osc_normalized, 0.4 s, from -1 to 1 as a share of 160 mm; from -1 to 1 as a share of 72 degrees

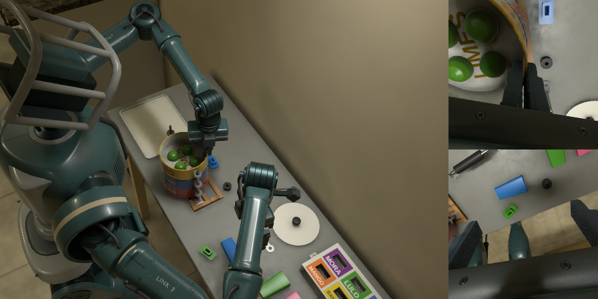R 380 -280 247, 1 0 -100, -12 -99 0, 110. L 404 32 153, -2 0 -100, 95 -31 -2, 4. Base. Camera 63 -684 1214, 29 53 -80, 90 -44 4

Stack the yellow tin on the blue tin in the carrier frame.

[0.000, 0.000, 0.000, 0.000, 0.000, 0.000, -1.00, 0.002, -0.002, -0.015, 0.000, 0.000, 0.000, 0.99, 0.000, 0.000, 0.000]
